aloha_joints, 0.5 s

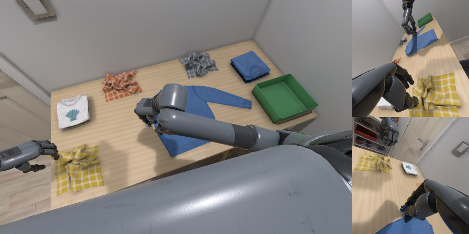R joints 12 33 -54 127 19 -69 18, 405 12 175, 0 -1 -100, 64 77 -1, 0, tips 16 38 125, 24 53 126, 6 52 126, -13 48 121. L joints -35 58 15 122 88 -61 -54, 348 390 161, -1 -1 -100, -58 82 0, 32, tips 17 -23 124, 26 -71 125, 6 -71 125, -15 -71 121. Torso joints 785. Base. Camera 111 -16 740, 44 -12 -89, -26 -96 0
[-0.615, 1.009, 0.264, 2.137, 1.536, -1.072, -0.937, 0.33, 0.017, -0.023, 0.124, 0.026, -0.071, 0.125, 0.006, -0.071, 0.125, -0.015, -0.071, 0.121, 0.217, 0.573, -0.941, 2.212, 0.323, -1.207, 0.312, 0.00, 0.016, 0.038, 0.125, 0.024, 0.053, 0.126, 0.006, 0.052, 0.126, -0.013, 0.048, 0.121, 0.785, 0.000, 0.000, 0.000]

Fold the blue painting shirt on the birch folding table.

[-0.615, 1.009, 0.264, 2.137, 1.535, -1.072, -0.937, 0.34, 0.016, -0.022, 0.124, 0.025, -0.071, 0.125, 0.006, -0.070, 0.124, -0.015, -0.072, 0.121, 0.172, 0.694, -0.851, 2.272, 0.431, -1.160, 0.242, 0.00, 0.021, 0.071, 0.110, 0.023, 0.034, 0.117, 0.006, 0.042, 0.120, -0.012, 0.048, 0.121, 0.785, 0.000, 0.000, 0.000]
